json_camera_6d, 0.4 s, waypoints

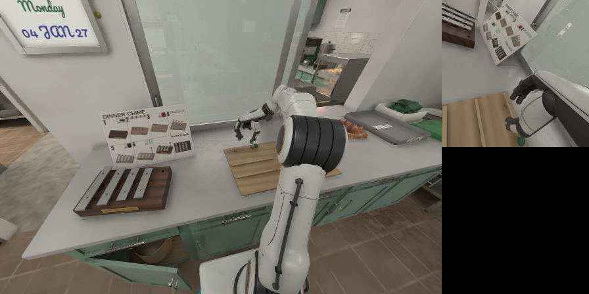R 142 -49 833, -1 78 63, -83 -36 42, 48, tips 21 32 176, 34 101 178, 9 101 178, -14 57 94, -30 56 84. Base. Camera 1563, 0 -77 -64
{"arm": {"position": [0.142, -0.049, 0.833], "rotation": [-0.554, 0.516, -0.653, -0.833, -0.357, 0.424], "gripper": 0.048, "thumb": [0.021, 0.032, 0.176], "index": [0.034, 0.101, 0.178], "middle": [0.009, 0.101, 0.178], "ring": [-0.014, 0.057, 0.094], "little": [-0.030, 0.056, 0.084]}, "base": [0.000, 0.000, 0.000]}

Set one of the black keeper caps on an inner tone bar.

{"arm": {"position": [0.273, -0.051, 0.896], "rotation": [-0.671, 0.464, -0.578, -0.741, -0.427, 0.518], "gripper": 0.048, "thumb": [0.021, 0.032, 0.176], "index": [0.034, 0.102, 0.178], "middle": [0.009, 0.101, 0.178], "ring": [-0.014, 0.057, 0.094], "little": [-0.030, 0.055, 0.083]}, "base": [0.000, 0.000, 0.000]}
